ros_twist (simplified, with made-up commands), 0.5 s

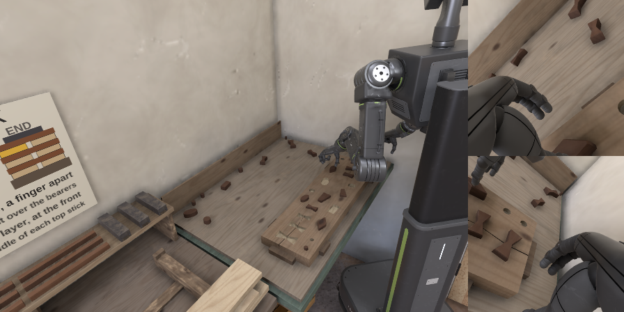R 268 -10 155, 4 2 -100, 86 50 5, 50, tips 13 8 104, 20 70 105, 5 71 106, -9 34 56, -18 33 50. L 314 239 97, 2 1 -100, -71 -70 -2, 49, tips 12 -8 104, 20 -70 105, 6 -70 105, -8 -35 52, -18 -33 48. Base. Camera -843 743 837, 88 -3 -47, -10 -99 -11

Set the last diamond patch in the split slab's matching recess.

right_twist: {linear: {x: 0.001, y: 0.001, z: 0.000}, angular: {x: 0.00, y: 0.00, z: 0.00}}
right_gripper: {position: 0.050}
right_thumb: {thumb_x: 0.000, thumb_y: 0.000, thumb_z: 0.000}
right_index: {index_x: 0.000, index_y: 0.000, index_z: 0.000}
right_middle: {middle_x: 0.000, middle_y: 0.000, middle_z: 0.000}
right_ring: {ring_x: 0.000, ring_y: 0.000, ring_z: 0.000}
right_little: {little_x: 0.000, little_y: 0.000, little_z: 0.000}
left_twist: {linear: {x: 0.007, y: 0.009, z: 0.000}, angular: {x: 0.02, y: -0.01, z: 0.00}}
left_gripper: {position: 0.050}
left_thumb: {thumb_x: 0.002, thumb_y: -0.002, thumb_z: 0.000}
left_index: {index_x: 0.000, index_y: 0.000, index_z: 0.000}
left_middle: {middle_x: 0.000, middle_y: 0.000, middle_z: 0.000}
left_ring: {ring_x: 0.000, ring_y: 0.000, ring_z: 0.003}
left_little: {little_x: 0.000, little_y: 0.001, little_z: 0.002}
cmd_vel: {linear: {x: 0.000, y: 0.000}, angular: {z: 0.000}}
